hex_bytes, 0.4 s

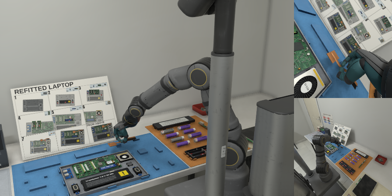R -124 602 1139, 0 100 0, -67 0 75, 0, tips 15 30 90, 16 46 91, 5 36 58. Base. Camera 637, -1 34 94, 100 2 0

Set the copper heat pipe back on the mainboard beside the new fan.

AC56B88548027FC813FE3800800800800800800800800800800800800
